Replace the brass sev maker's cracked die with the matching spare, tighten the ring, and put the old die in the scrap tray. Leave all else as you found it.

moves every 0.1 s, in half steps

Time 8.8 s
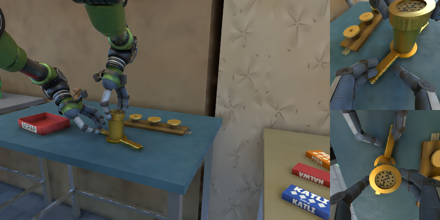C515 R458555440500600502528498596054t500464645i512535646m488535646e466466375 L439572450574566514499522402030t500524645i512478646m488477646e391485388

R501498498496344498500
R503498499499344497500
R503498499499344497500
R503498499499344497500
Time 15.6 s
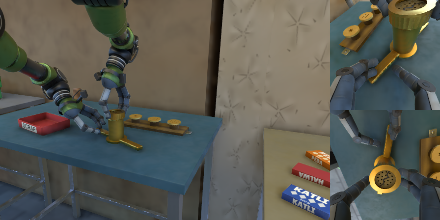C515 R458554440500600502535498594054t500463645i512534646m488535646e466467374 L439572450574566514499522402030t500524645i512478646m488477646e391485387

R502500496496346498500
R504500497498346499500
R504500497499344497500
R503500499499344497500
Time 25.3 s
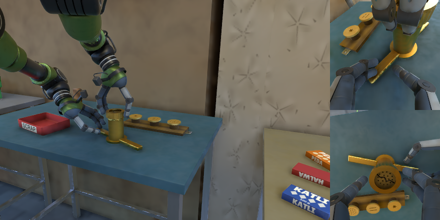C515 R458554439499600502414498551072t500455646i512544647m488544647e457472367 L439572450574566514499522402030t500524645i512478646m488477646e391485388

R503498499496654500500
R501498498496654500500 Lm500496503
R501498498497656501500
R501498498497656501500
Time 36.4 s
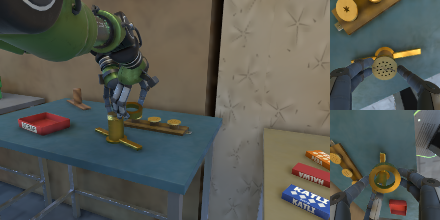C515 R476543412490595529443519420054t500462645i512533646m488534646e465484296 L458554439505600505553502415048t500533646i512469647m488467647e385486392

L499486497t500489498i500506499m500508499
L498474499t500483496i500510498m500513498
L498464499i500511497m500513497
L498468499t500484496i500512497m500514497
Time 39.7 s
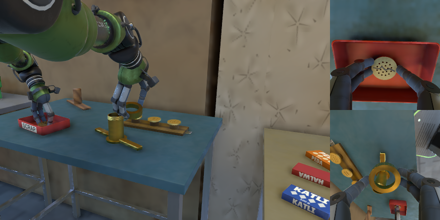C515 R476543412490595529443519420054t500462645i512533646m488534646e465484296 L381575469503600506581502441046t500532645i512469646m488468647e392486400

Lt500502500i500498500m500497500
L501498498t500503500i500497500m500496500
Lt500504500i500496500m500496500
Lt500509500i500493500m500492500
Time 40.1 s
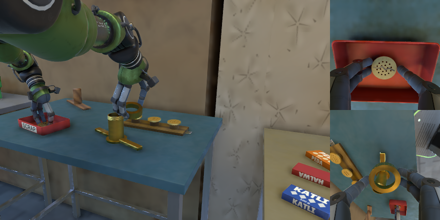C515 R476543412490595529443519420054t500462645i512533646m488534646e465484296 L381575469503600506581502441053t500535645i512466646m488464647e392486400

Lt500507500m500495500
Lt500504500m500497500
hold
hold
L499488497
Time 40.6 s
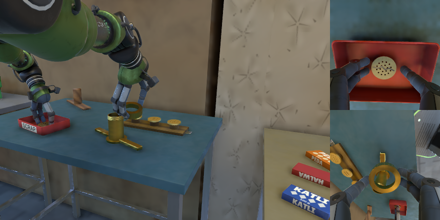C515 R476543412490595529443519420054t500462645i512533646m488534646e465484296 L381574469503600506581502441063t500541645i512461646m488460647e392486400

L501476498
L510454498504500497500
L529440496506500496500
L563436495511500492500
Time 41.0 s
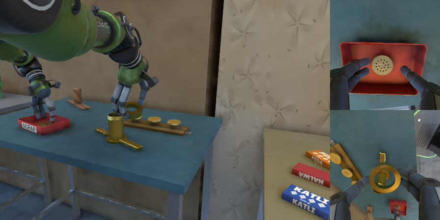C515 R476543413490595529443519420054t500462645i512533646m488534646e465484296 L383568469504600508581502441063t500541645i512461646m488460647e393486397

L595444493514502489500
L622460491515502487500
L636474490516502486500
L641486489516502486500
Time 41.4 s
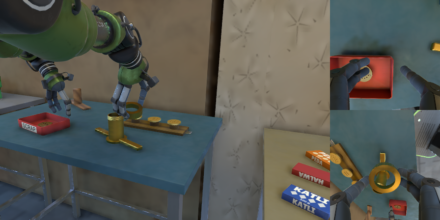C515 R476543412490595529443519420054t500462645i512533646m488534646e465484296 L402562468510598516580502441063t500541645i512461646m488460647e394486388

L643492489515502487500
L644494492514502489500
L645494490512502490500
L645494490509502491500
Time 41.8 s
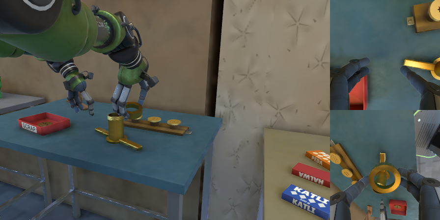C515 R476543412490595529443519420054t500462645i512533646m488534646e465484296 L424561467514596523580502440063t500541645i512461646m488460647e390485383

L645494490506502492500
L647496491
L648496492
L648496494501502498500
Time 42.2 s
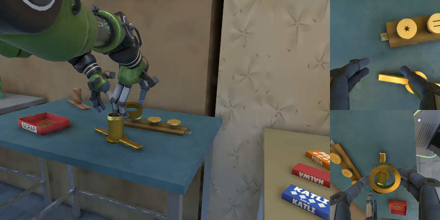C515 R476543412490595529443519420054t500462645i512533646m488534646e465484296 L447560466516596524580502439063t500541645i512461646m488460647e386485387

L648494494497502501500
L648494494494502504500
L649494495491502505500
L648494492490502506500
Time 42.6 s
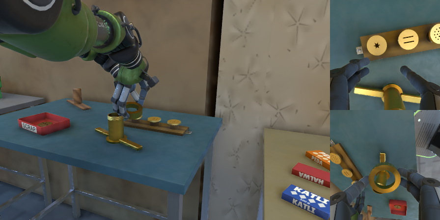C515 R476543412490595529443519420054t500462645i512533646m488534646e465484296 L470560465514597521579502439063t500541645i512461646m488460647e392486399

L648492492488502507500
L648492492486502511500
L646494493483502512500
L637496493485502513500
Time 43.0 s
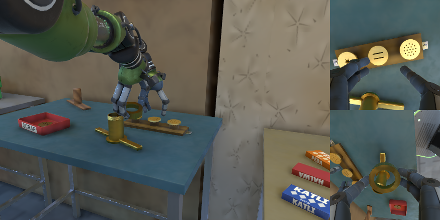C515 R476543412490595529443519420054t500462645i512533646m488534646e465484296 L493559464508599514578502438063t500541645i512461646m488460647e407484412

L622500495486502511500
L594506494488502507500
L564512496490500506500
L535510497494500504500
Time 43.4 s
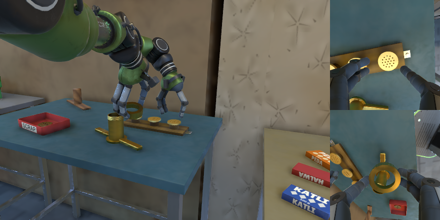C515 R476543412490595529443519420054t500462645i512533646m488534646e465484296 L508561463503600507578502437063t500541645i512461646m488460647e424478422

hold
hold
hold
hold
hold
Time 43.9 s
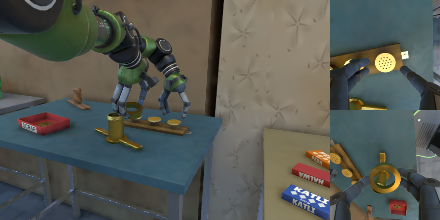C515 R476543412490595529443519420054t500462645i512533646m488534646e465484296 L509561463503600506578502437063t500541645i512461646m488460647e427476424

L498514499
L501528498t500497500i500503500m500504500
L501540498t500496500m500503500
L501540498501500498500t500497500i500503500m500503500
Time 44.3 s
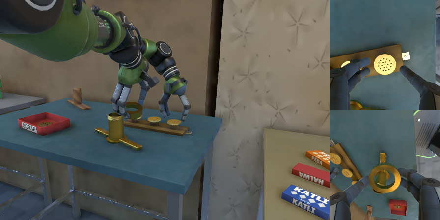C515 R476543412490595529443519420054t500462645i512533646m488534646e465484296 L509565463503600506578502437060t500539645i512462646m488462647e429475425

L499530497t500495500i500505500m500505500
L499518497t500495500i500505500m500505500
Lt500495500i500505500m500505500
L498502499t500495500i500505500m500505500
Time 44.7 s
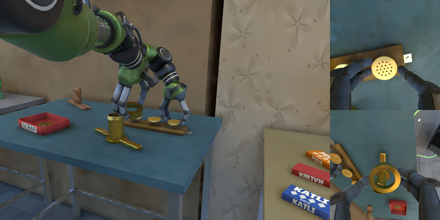C515 R476543412490595529443519420054t500462645i512533646m488534646e465484296 L509569463503600506578502437050t500534645i512467647m488466647e430474426

L498500499t500495500i500505500m500505500
L498498499t500501500i500501500m500500499
L498494499t500494499i500504499m500504499
L498486499t500488497i500508498m500509498
L498472499t500483496i500511498m500513498
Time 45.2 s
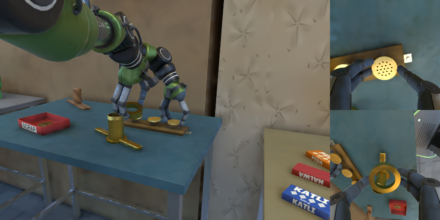C515 R476543412490595529443519420054t500462645i512533646m488534646e465484296 L509568463503600507578502437047t500532645i512469646m488468646e430474426

L498462499i500511498
L496468498i500512497m500514497
L498478499
hold
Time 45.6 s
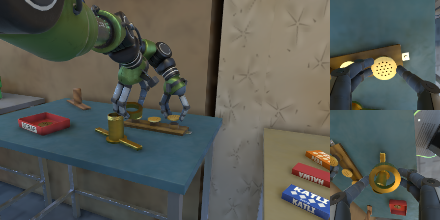C515 R476543412490595529443519420054t500462645i512533646m488534646e465484296 L509564463503600507578501437045t500531645i512469646m488468647e428475424

L498494499
hold
hold
L499484497502502496500
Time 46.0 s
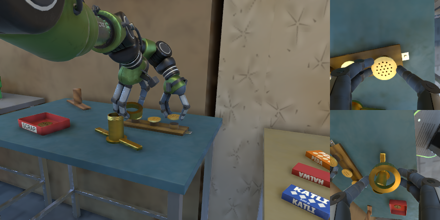C515 R476543412490595529443519420054t500462645i512533646m488534646e465484296 L509563463503600507578501437045t500531645i512470646m488468647e428475424

L495470496503504493500
L479452488508508488500
L459438480510512485500
L428438465511516481500
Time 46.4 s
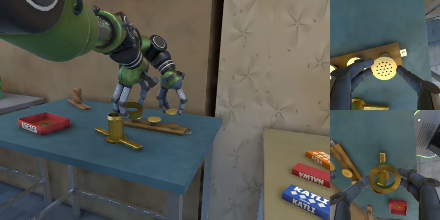C515 R476543412490595529443519420054t500462645i512533646m488534646e465484296 L506556462510599510575499434045t500531645i512470646m488468647e421479420

L403444453513518482500
L385456444511520486500
L379464441509520491500
L378470441505520498500
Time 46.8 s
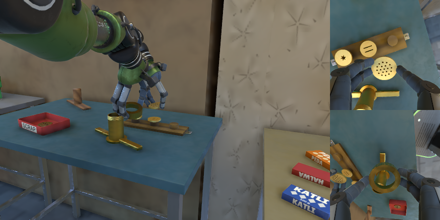C515 R476543412490595529443519420054t500462645i512533646m488534646e465484296 L489549454519597514567498426045t500531645i512470646m488468647e402485407

L378472441500520504500
L378474441496520513500
L379476441491520518500
L388478446489518523500
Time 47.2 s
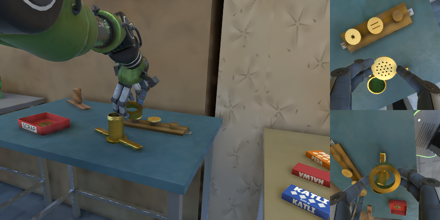C515 R476543412490595529443519420054t500462645i512533646m488534646e465484296 L470546445515598510559500419045t500531645i512470646m488468647e389486396

L399482451488516525500
L421486462490512522500
L441492471491510518500
L464494483
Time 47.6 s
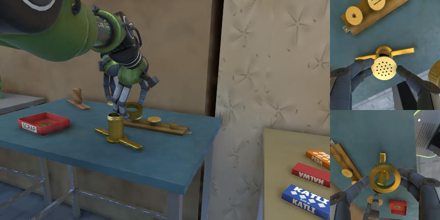C515 R476543412490595529443519420054t500462645i512533646m488534646e465484296 L458544439505600505553501415045t500531645i512470646m488468647e384486391

hold
hold
hold
hold
L502508501
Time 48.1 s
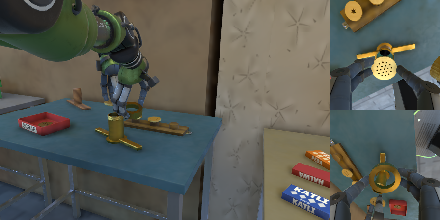C515 R476543412490595529443519420054t500462645i512533646m488534646e465484296 L456544438503600504552502415045t500531645i512470646m488468647e384485391

L505520503
L508536506499500502500
L510544507
L506542505
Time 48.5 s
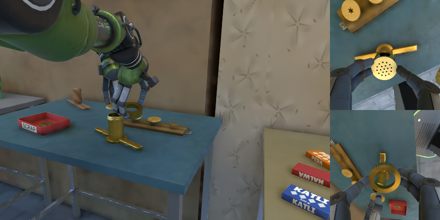C515 R476543412490595529443519420054t500462645i512533646m488534646e465484296 L458548439502600503552502415045t500531645i512470646m488468647e385486393

L504534502
L500526500
L499518497
hold
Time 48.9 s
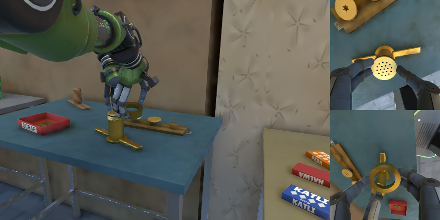C515 R476543412490595529443519420054t500462645i512533646m488534646e465484296 L458553439502600503552502415045t500531645i512470646m488468647e386486393

L499504497
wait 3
Lt500492498i500506499m500507499
L498498499t500499500i500500501m500500501
L498496499t500502500i500499500m500498500
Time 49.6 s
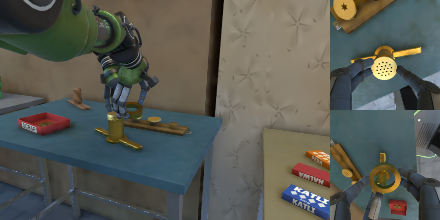C515 R476543412490595529443519420054t500462645i512533646m488534646e465484296 L458554439502600503552502415046t500532645i512469646m488467647e386486394

R498498499500498500500 L498492499t500503500i500497500m500497500
R491498509496494498500 L498480499501502498500t500504500i500496500m500497500
R482498523494486495500t500518498i500484496m500484496 L493470501504504495500t500505500i500495500m500496500
R471500541488478492500 L480466508510510485500
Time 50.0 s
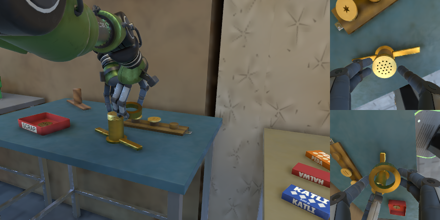C515 R475543414490596528446518418054t500462645i512533646m488534646e465484298 L458552439503600504552502414054t500536645i512465647m488464647e386486393

R459500556485470490500 L464472518515516474500t500496501i500505500m500505500
R452500566482464487500 L452484526518522467500t500488501i500512500m500512500
R448500570480460486500 L445496531523524462500t500488500i500512500
R447502572480458486500 L443508530523524462500t500498499i500502499m500502499
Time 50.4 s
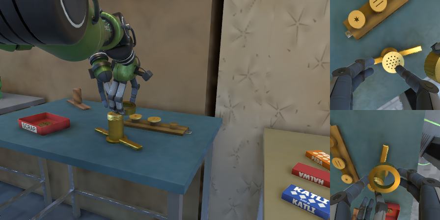C515 R469543423492598517462513408054t500462646i512533646m488533646e466486311 L452549443519598511543502410039t500528646i512472647m488472647e381485385

R450504571480460486500 L444516528524524460500t500492498i500506499m500507499
R450506571479460488500 L449528527524526460500t500498500i500502500m500502500
R452508568479462488500 L455538525526526461500t500491498i500507499m500507499
R459512556485470490500 L462548519525526463500t500489497i500509498m500509498
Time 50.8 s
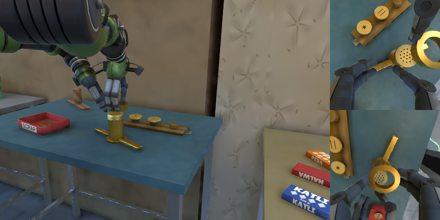C515 R461545434497600505483504401054t500462646i512533646m488533646e466486328 L445552448541589518531505405030t500524645i512476646m488476647e383483377

R472514540490478493500 L468554516525526463500t500499500i500501500m500502500
R483512521 L475560510523526462500t500504502i500498501m500499501
Rt500520496i500485496 L481562506524526460500
L488564503523526462500
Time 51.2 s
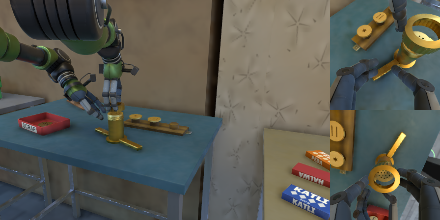C515 R458547439500600500493500400054t500462646i512533646m488533646e464484336 L441561451562576521520511403027t500522645i512478646m488478647e388484378

L491564500522524464500
L495556497517516475500
L497546496
L499534497
